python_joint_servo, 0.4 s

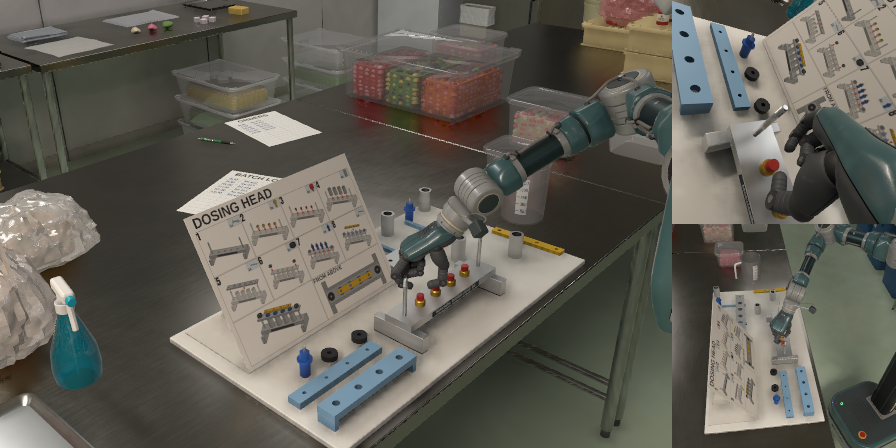R joints 78 69 -109 106 61 -27 26, 510 -243 95, -1 2 -100, 89 46 0, 15, tips 18 26 107, 17 66 108, 6 44 67, -10 42 57, -22 41 53. Torso joints 776. Base. Camera 118 928 861, 39 -80 -45, -90 -43 -1
arm.servo_j([1.369, 1.199, -1.902, 1.843, 1.065, -0.473, 0.448])
arm.gripper.move(0.015)
arm.move_thumb(0.018, 0.026, 0.107)
arm.move_index(0.017, 0.066, 0.108)
arm.move_middle(0.006, 0.044, 0.067)
arm.move_ring(-0.010, 0.042, 0.057)
arm.move_little(-0.022, 0.041, 0.053)
torso.move(0.776)
base.move(0.000, 0.000, 0.000)

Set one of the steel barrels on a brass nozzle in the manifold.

arm.servo_j([1.522, 1.286, -1.824, 1.959, 1.262, -0.668, 0.327])
arm.gripper.move(0.014)
arm.move_thumb(0.017, 0.027, 0.107)
arm.move_index(0.017, 0.067, 0.108)
arm.move_middle(0.006, 0.044, 0.073)
arm.move_ring(-0.010, 0.040, 0.066)
arm.move_little(-0.021, 0.040, 0.057)
